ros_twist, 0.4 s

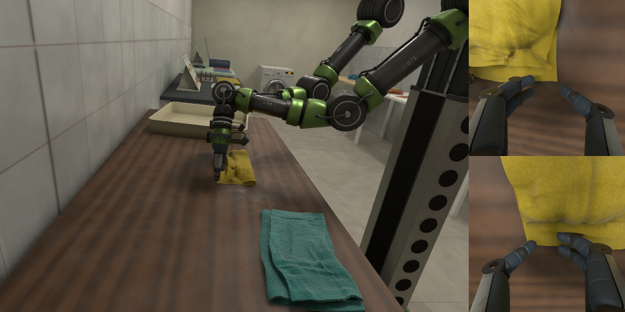R 628 -90 838, 0 1 -100, -10 99 2, 32, tips 0 -25 145, 12 24 146, -12 24 146. L 634 106 860, -1 -14 -99, 7 99 -14, 39, tips 0 28 146, 12 -27 147, -12 -27 147. Base. Camera 658 933 1249, -8 -92 -37, -99 4 10

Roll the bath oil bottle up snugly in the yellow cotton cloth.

right_twist: {linear: {x: -0.001, y: 0.009, z: 0.000}, angular: {x: 0.03, y: 0.00, z: 0.00}}
right_gripper: {position: 0.020}
right_thumb: {thumb_x: 0.000, thumb_y: 0.014, thumb_z: -0.001}
right_index: {index_x: 0.000, index_y: -0.014, index_z: 0.000}
right_middle: {middle_x: 0.000, middle_y: -0.014, middle_z: 0.000}
left_twist: {linear: {x: 0.000, y: 0.000, z: 0.000}, angular: {x: 0.00, y: 0.00, z: 0.00}}
left_gripper: {position: 0.039}
left_thumb: {thumb_x: 0.000, thumb_y: 0.000, thumb_z: 0.000}
left_index: {index_x: 0.000, index_y: 0.000, index_z: 0.000}
left_middle: {middle_x: 0.000, middle_y: 0.000, middle_z: 0.000}
cmd_vel: {linear: {x: 0.000, y: 0.000}, angular: {z: 0.000}}
